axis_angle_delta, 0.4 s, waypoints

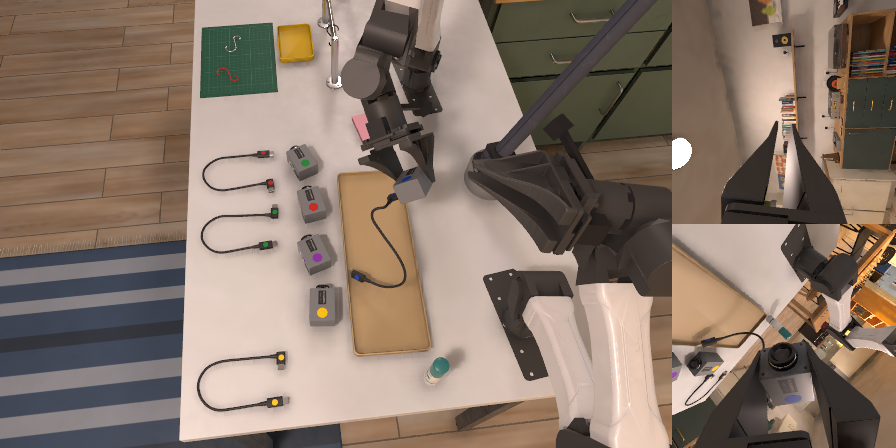R 203 68 171, -15 83 -53, -76 25 60, 45. L 212 211 397, 95 -28 11, 19 26 -95, 14. Camera 453 488 859, -12 -47 -87, -97 24 1

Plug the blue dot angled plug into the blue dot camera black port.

right position: 0.7 -3.0 -4.8; rotation: -0.87 -0.48 0.14 16.0; gripper: 3.4
left position: 0.1 0.1 0.5; rotation: -0.15 -0.83 0.53 2.5
